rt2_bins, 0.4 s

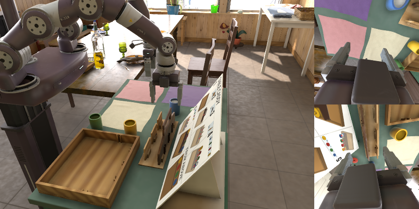R 550 -21 1066, 0 0 -100, -100 0 0, 94. L 408 301 1048, 0 0 -100, 0 -100 0, 94. Base. Camera 695 -816 1538, -19 83 -52, 98 21 -2

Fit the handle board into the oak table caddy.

0 129 129 106 128 128 122 131 128 128 128 128 128 128 0 128 128 128
